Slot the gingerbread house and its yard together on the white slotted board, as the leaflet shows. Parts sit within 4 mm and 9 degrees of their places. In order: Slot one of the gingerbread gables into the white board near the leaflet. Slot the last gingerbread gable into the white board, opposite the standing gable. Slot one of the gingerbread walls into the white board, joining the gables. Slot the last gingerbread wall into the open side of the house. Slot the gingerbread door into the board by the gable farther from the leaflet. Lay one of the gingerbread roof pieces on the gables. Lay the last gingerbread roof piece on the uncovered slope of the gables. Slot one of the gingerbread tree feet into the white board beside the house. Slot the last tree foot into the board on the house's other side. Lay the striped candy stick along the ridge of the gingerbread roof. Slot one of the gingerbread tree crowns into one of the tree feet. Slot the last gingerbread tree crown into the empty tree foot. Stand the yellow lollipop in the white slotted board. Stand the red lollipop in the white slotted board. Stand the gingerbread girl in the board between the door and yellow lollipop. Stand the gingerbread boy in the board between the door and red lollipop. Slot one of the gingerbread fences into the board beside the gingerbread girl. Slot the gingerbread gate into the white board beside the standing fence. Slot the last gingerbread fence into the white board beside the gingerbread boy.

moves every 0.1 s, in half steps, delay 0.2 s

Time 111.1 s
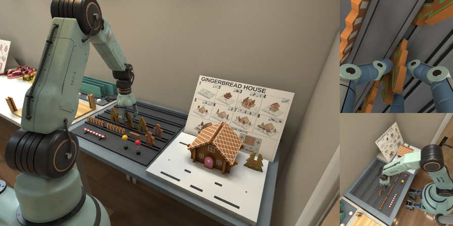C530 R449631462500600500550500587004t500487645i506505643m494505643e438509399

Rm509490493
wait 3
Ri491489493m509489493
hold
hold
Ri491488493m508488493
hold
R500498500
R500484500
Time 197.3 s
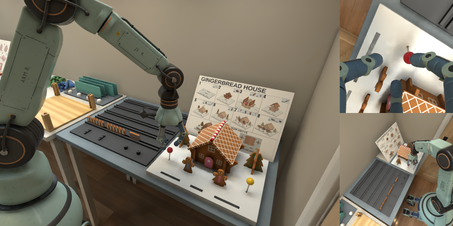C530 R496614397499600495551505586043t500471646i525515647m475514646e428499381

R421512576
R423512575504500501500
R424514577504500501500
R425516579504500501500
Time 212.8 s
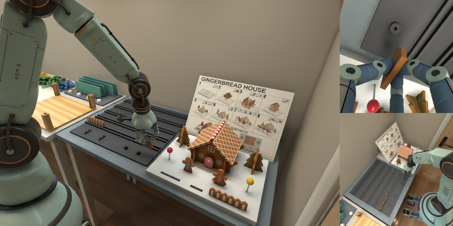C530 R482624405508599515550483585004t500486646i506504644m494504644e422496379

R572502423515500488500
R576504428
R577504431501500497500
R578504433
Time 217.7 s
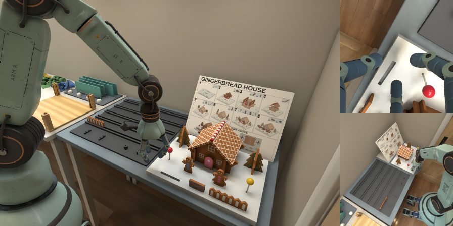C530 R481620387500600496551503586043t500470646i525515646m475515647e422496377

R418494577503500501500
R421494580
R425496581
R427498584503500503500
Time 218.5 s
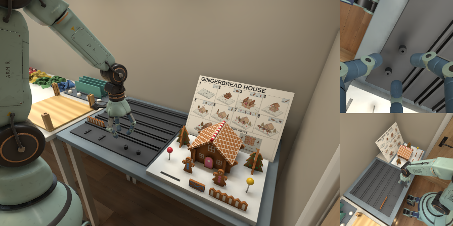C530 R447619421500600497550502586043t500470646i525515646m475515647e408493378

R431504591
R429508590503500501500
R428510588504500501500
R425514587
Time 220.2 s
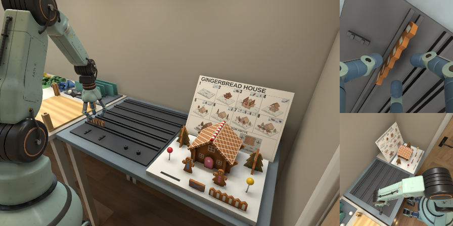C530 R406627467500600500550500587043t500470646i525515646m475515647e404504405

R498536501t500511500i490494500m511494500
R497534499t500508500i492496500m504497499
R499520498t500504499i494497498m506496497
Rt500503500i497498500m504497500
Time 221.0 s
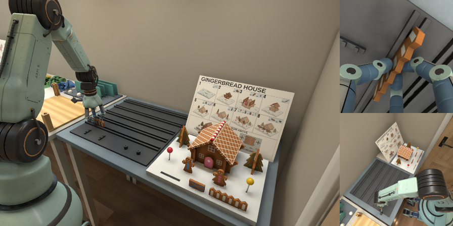C530 R405635467500600500550500587011t500486646i511507646m490507646e404507410

Rt500515492i489490492m511490492
Rm510490493
Ri491490493
Rt500516492i491489493m509489493
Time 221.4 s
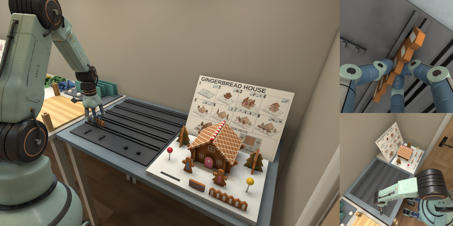C530 R405635467500600500550500587004t500487646i507505644m494505644e404507410

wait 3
R500498500t500515491i491488492m508488492
R500484500
R502470499
R505466496i492488493m508488493
R513472489t500515493i487491491m513491491
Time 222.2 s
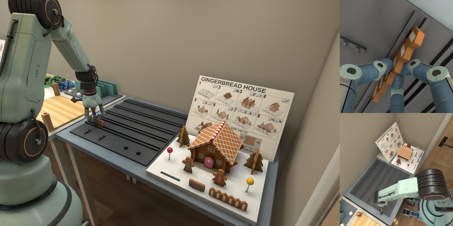C530 R405633467500600500550500587004t500486646i507505644m494505644e404505407

R531480469
R552486451
R568488437
R573490431
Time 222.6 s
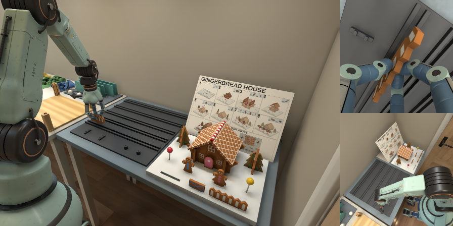C530 R410627462500600501550500587004t500487646i506505644m494505644e406501400

R574494428501500497500
R574496428505500496500
R576496428507500495500
R578496427506500493500
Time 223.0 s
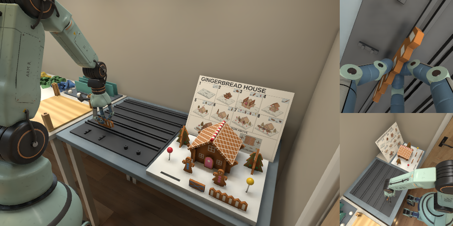C530 R426626447500600502550498587004t500487646i506505644m494505644e409497390

R578498427506502493500
R576500428506502493500
R578500427508500493500
R578498427508500493500
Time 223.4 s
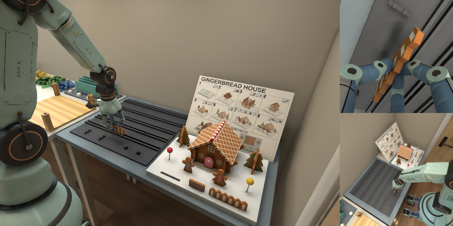C530 R443625432504600508551491586004t500487646i506505644m494505644e410494382

R578498429508500493500
R578500429508500493500
R578502429508500493500
R576502429508500493500
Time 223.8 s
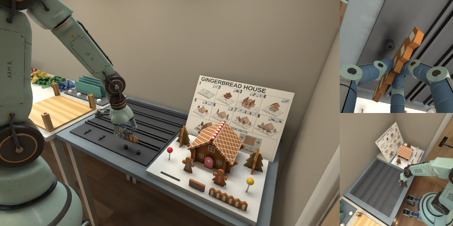C530 R460624417508599515550483585004t500487646i506505644m494505644e412494378

R578502427508502493500
R578502427508502493500
R578502427508500493500
R576504429507500495500t500515492m512489491
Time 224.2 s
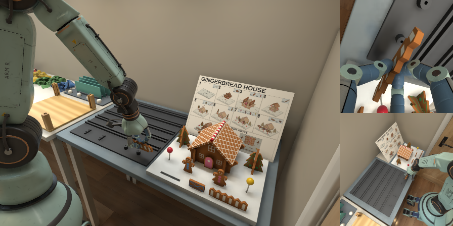C530 R477625401512597522549475583004t500487646i506505644m494505644e419495376

R576508429505500496500
R576508429
R567510439
R551514454499502498500
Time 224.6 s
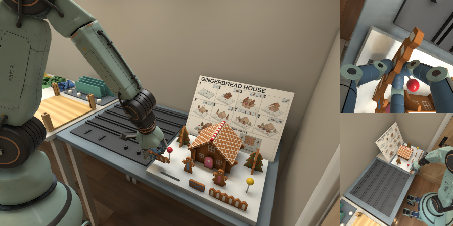C530 R493626386515595527548469582004t500487646i506505644m494505644e432498372

R530518472
R512522487
R503514497
R500506500
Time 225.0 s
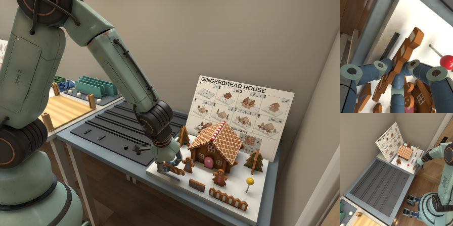C530 R503629377516595527548469582004t500487646i506505644m494505644e440502370

hold
hold
R499506496498500501500
R496510495495500504500
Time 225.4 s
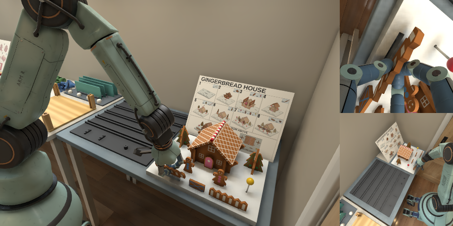C530 R503630377516595527548469582004t500487646i506505644m494505644e440502370

R495510493i488490491m511489491
R495508493
R495506493498500501500
R497504497494500502500
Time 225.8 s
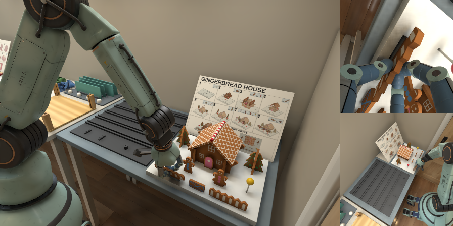C530 R502632376514596525549471582004t500487646i506505644m494505644e442503370

R501504504486500509500i487491491m513491491
R505508509478500515500
R509510512472500517500
R507508512470500517500m512490490
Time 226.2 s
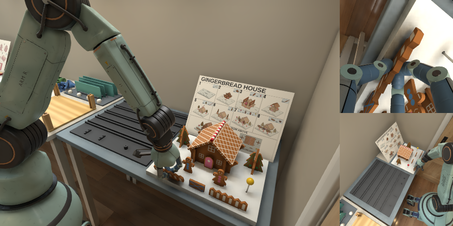C530 R502633375510598518550479584004t500487646i506506644m495506644e443504372

R507508512473500514500
R508506510479500512500
R504504505486500507500
hold
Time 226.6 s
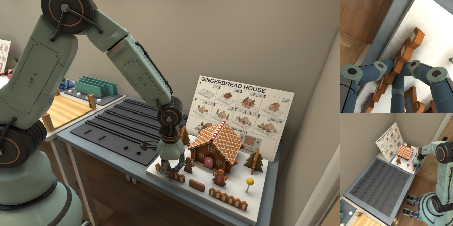C530 R503635377499600499551502586004t500487646i506506644m495506643e447508377

hold
hold
Rt500511494i491492493m509492493
R501498502t500495499i506501500m494501500
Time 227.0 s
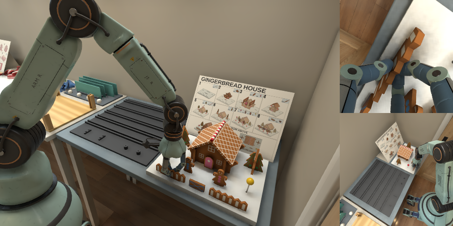C530 R503635378497600494551507586004t500487646i506506644m495506643e447508378

Rt500478501i523511503m476511503
R500494500t500473501i529515503m470515503
R500480500t500476501i527514503m473514503
R500468500t500489500i514508501m486508501
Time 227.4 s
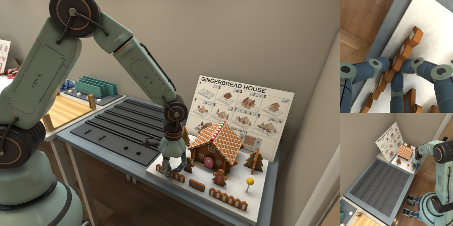C530 R503634378497600494551507586038t500470647i522513646m478513646e447508378

R500460500
R497458503i501501500
R482452515
R464446530
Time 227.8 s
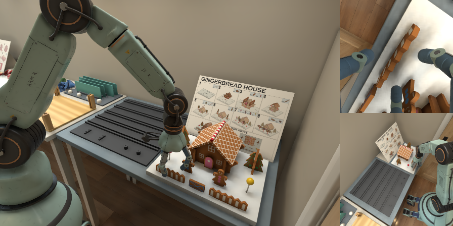C530 R503626378497600494551506586067t500458647i536521647m464521647e442504377

R450444544502500499500
R440444556
R439448567504500499500
R442454574504500499500
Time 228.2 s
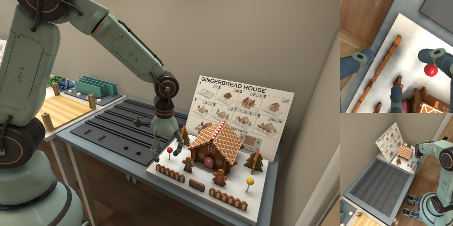C530 R493614387498600495551505586067t500458647i536521647m464521647e428498377

R444458580504500501500
R446460584506500500500
R447462581506500498500
R449464576504500499500
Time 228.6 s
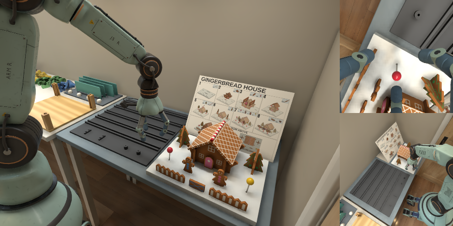C530 R481605404499600498551502586067t500458647i536521647m464521647e415494377

R457470563
R469480543503500501500
R485490523
hold
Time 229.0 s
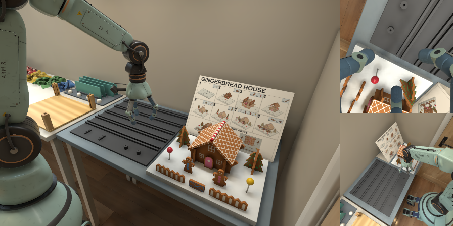C530 R472598417501600499551500586067t500458647i536521647m464521647e409493376

R501500502
hold
hold
hold
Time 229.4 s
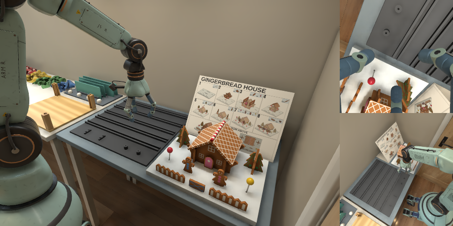C530 R471598418500600500551500586067t500458647i536521647m464521647e409493375

hold
hold
hold
hold
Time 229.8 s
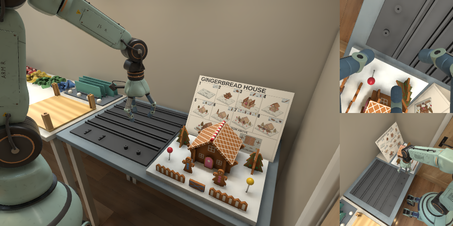C530 R471598418500600500551500586067t500458647i536521647m464521647e409493376

hold
hold
hold
hold
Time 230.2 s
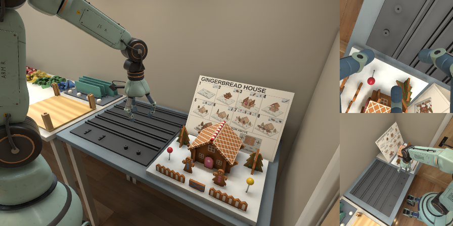C530 R471598418500600500551500586067t500458647i536521647m464521647e409493376

done
